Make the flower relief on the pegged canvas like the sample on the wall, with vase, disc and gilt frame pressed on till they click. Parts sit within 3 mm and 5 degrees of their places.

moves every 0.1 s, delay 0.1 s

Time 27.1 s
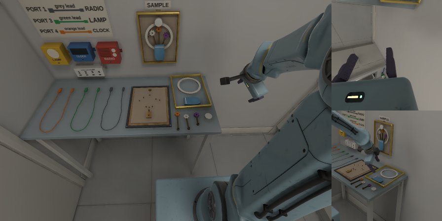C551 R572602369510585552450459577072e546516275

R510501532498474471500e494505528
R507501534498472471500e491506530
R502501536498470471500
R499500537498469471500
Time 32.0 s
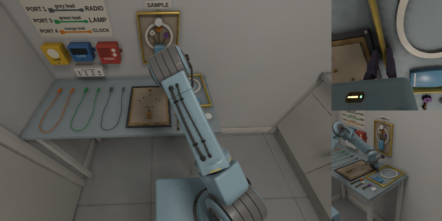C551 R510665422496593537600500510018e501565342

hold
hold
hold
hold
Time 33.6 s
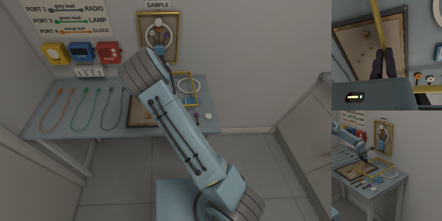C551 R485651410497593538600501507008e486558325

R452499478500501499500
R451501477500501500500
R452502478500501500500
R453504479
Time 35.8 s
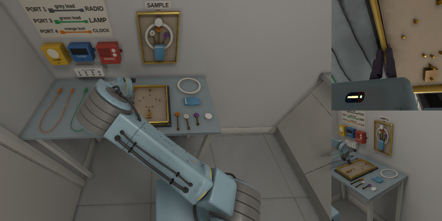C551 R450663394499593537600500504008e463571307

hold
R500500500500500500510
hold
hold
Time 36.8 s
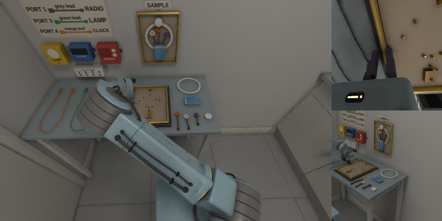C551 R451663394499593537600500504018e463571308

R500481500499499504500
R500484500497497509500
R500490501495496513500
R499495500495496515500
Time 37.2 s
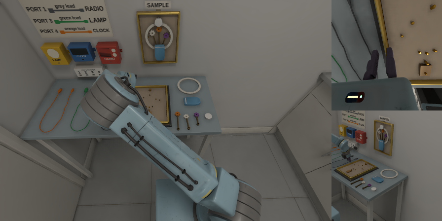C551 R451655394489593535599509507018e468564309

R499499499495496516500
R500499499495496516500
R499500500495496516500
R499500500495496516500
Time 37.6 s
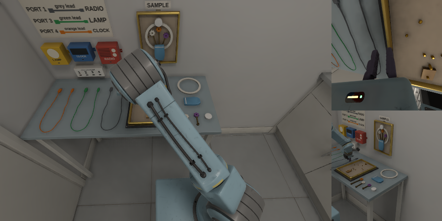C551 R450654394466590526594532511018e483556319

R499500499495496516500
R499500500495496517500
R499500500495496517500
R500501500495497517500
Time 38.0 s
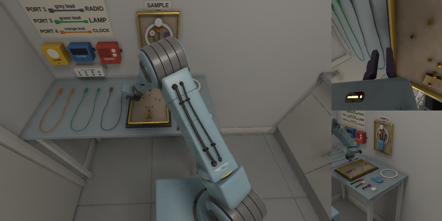C551 R450654394444581518583555513018e497554330

R499500499495497517500
R499500499496496516500
R499501500496496516500
R499500500496496517500
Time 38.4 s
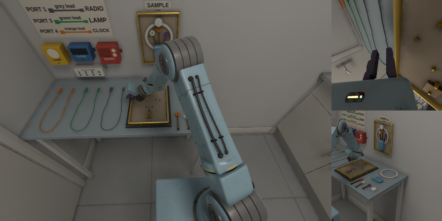C551 R449654393425565509566574513018e508557340

R499500499496496517500
R499500499496497517500
R499500500496497516500
R499500500496497517500
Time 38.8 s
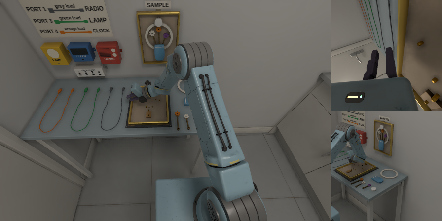C551 R449653393411545502545589511018e518565348

R500500499497497515500
R500500500497498512500
R499500500498498509500
R499500499499499506500
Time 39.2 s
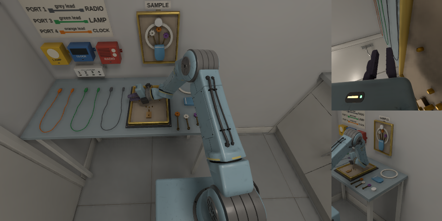C551 R449653393403526497525596508018e525573355

R500500499
R500500500500500501500
hold
hold
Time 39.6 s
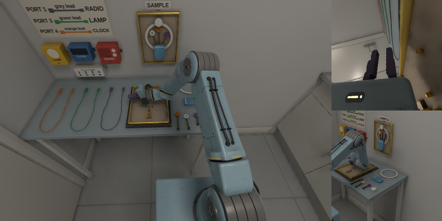C551 R449653393402522496521597508018e527576357

hold
R501503501
R501506501501500500500
R501508501
R500509500500500499500
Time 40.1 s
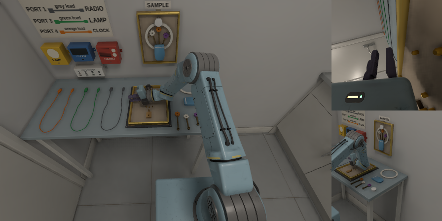C551 R449655393402522496521597509018e527577357

R500509500
R500508500
R500506500
R500506500500500500500
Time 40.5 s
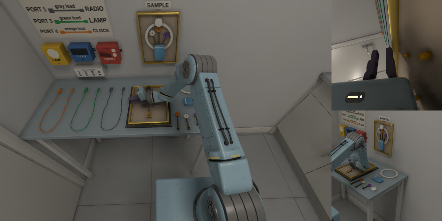C551 R449658394403522496522597509018e526580358

R500507500500500500500
R500508500500500500500
R500508500499500500500
hold
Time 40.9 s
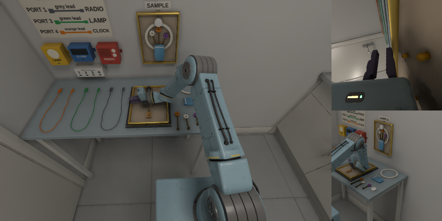C551 R449658394402520496520598510018e527581359

hold
R500501500
R500494500
R503486501500500498500
R508481502501500497503
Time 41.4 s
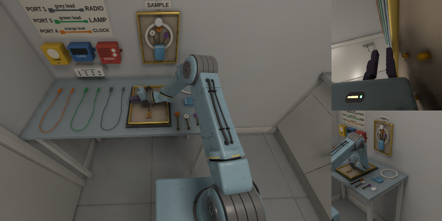C551 R449657393402521496520598508018e527580358

R517486506503501493500
R524492511506502488500
R527497512507502486500
R528499513507501485500
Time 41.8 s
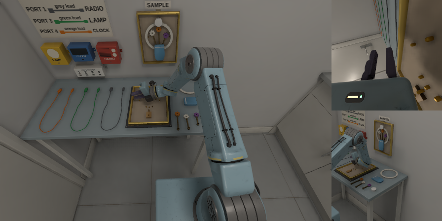C551 R456651396405531499531594513021e528570354

R530500514507501484500
R529499514507501484500
R529499513507501484500
R529500514507501484500
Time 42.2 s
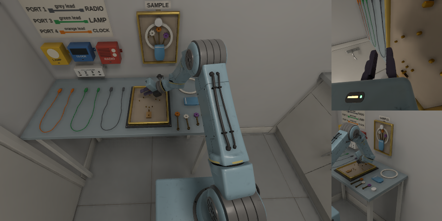C551 R468651402415552505552583522021e527562349

R529500514507501484500
R528500514507501484500
R529500513507500484500
R529500513507500484500
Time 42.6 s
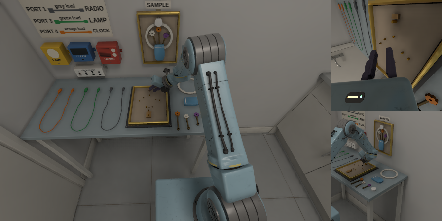C551 R481651408430570513570565529021e524557345

R528499513506500484500
R528500513506500484500
R529500513507500484500
R529500513507501483500
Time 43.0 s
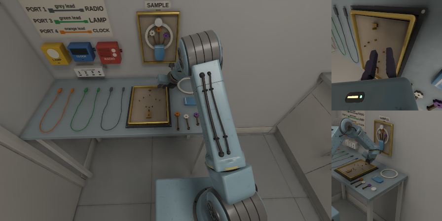C551 R494651414448583520583543535021e520555342

R529500513506501483500
R529501514506500483500
R531503515506500484500
R532506515505500485500
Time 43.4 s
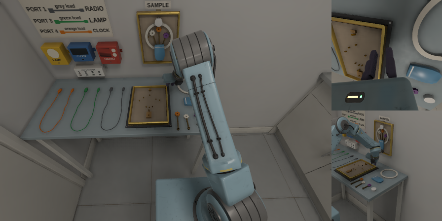C551 R507651420470591529591518538021e514555341

R527513512503500489500
R522518510502500494500
R515515507
R509510503500500499500
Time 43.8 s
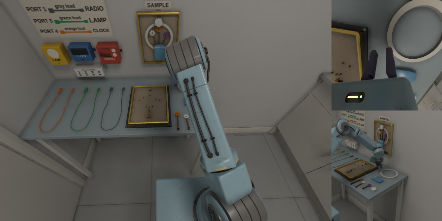C551 R519656426485593534592501538021e513561344

R503505501
hold
hold
hold
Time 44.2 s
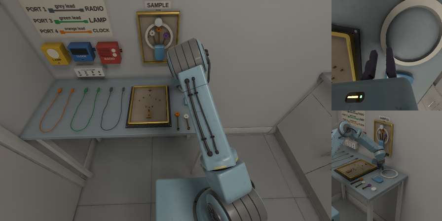C551 R521659427486593534592500538021e514563346

R499505502
R498510505
R497516506
R497517505
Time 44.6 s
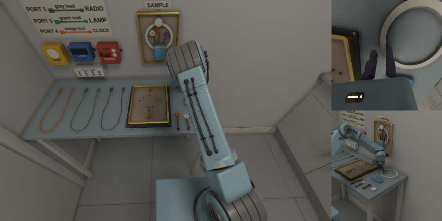C551 R521662428486593534592500538021e513564347

R499512503
R499504501
hold
R499501500501500500500
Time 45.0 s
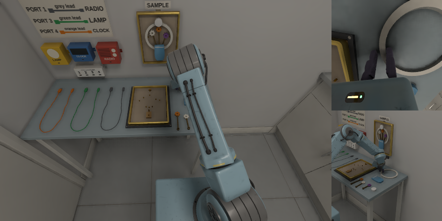C551 R520666429486593534592500538021e513568349

R500500500
R501500500500500500479
hold
R500500500
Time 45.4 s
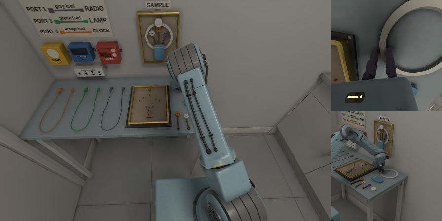C551 R520666429486593535592500538016e514568349

hold
hold
hold
hold
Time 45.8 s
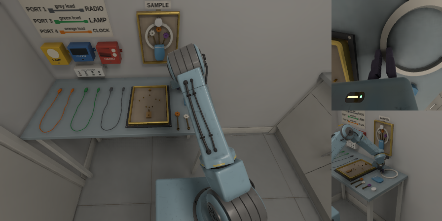C551 R520666429486593535592500538011e513568349

hold
R500493500
R500484500
R497474498
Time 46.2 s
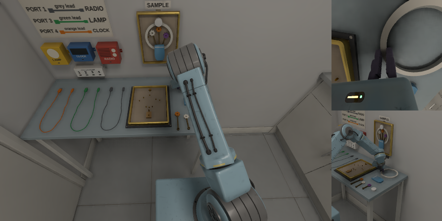C551 R520664429486593535592500538010e513567349

R492469496
R480474489
R467484481
R459491477
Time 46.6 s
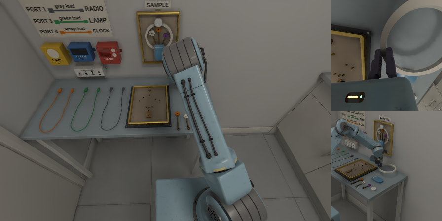C551 R514653425486593535592500538010e510560343

R459496477500500500500
R458499477
R458500476
R457499476
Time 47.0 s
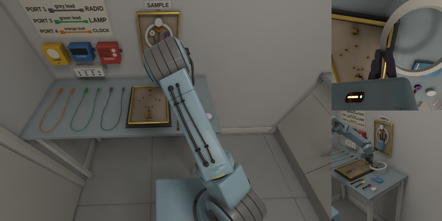C551 R495651415486593535592500538010e499556333

R458500477
R458500477500500500500
R459500477
R458501477
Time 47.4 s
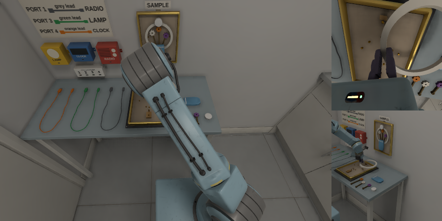C551 R477651405486593535592500538010e488554323

R459503477
R468508482501500500500
R479512488
R490512494
